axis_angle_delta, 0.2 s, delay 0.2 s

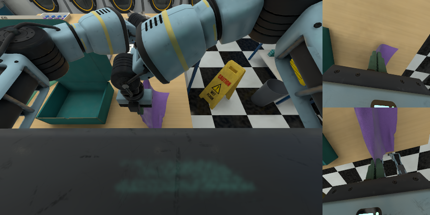R 343 87 160, 0 0 -100, -3 -100 0, 2. L 579 77 159, 0 1 -100, 1 -100 -1, 2. Base. Head 0 60. Camera 131 0 560, 50 0 -87, 0 -100 0

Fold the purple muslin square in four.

right position: 0.0 1.1 -1.3; rotation: 0.63 -0.54 -0.56 0.1; gripper: 0.5
left position: 0.0 1.2 -1.3; rotation: 0.06 -0.18 -0.98 0.1; gripper: 0.0
base: 0.0 0.0 0.0
